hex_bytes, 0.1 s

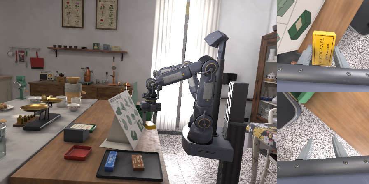R 182 315 1868, 0 100 0, -70 0 71, 45. L 80 334 1077, 0 100 -1, 95 1 30, 49. Base. Camera 463, 1 15 99, 100 -6 0

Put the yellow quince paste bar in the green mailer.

80080080080080080096E93E8BD7FD7FA7F874292D800800800
